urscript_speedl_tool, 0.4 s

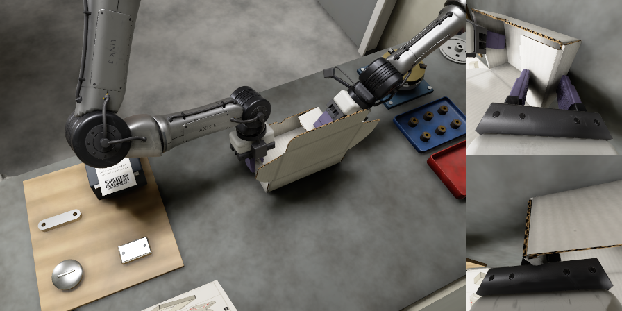R 70 844 495, 12 96 -26, 91 0 42, 9. L 256 804 576, -56 79 -25, 72 61 33, 50. Base. Camera 866, 2 85 52, 100 -2 0

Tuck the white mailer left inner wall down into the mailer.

speedl(in_tool([0.000, 0.000, 0.000, 0.00, 0.00, 0.00]), a=5) # right
rq_move(255) # right
speedl(in_tool([0.000, 0.004, 0.006, -0.66, -0.05, 0.01]), a=5) # left
rq_move(146) # left
set_base([0.000, 0.000, 0.000])
